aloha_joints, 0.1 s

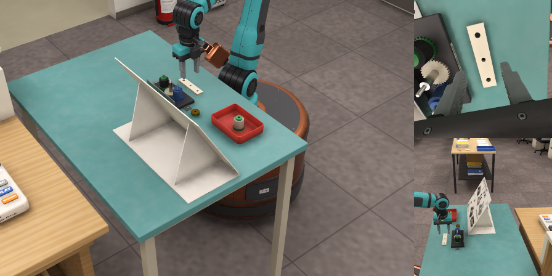R joints 7 -26 132 0 74 -73, 382 -40 866, 0 0 -100, -91 42 0, 48. Base. Camera 1883 824 2012, -68 -36 -64, -46 89 -1
[0.125, -0.450, 2.295, 0.003, 1.295, -1.266, 0.44, 0.000, 0.000, 0.000]

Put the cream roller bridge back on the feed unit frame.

[0.123, -0.446, 2.311, 0.003, 1.276, -1.264, 0.41, 0.000, 0.000, 0.000]
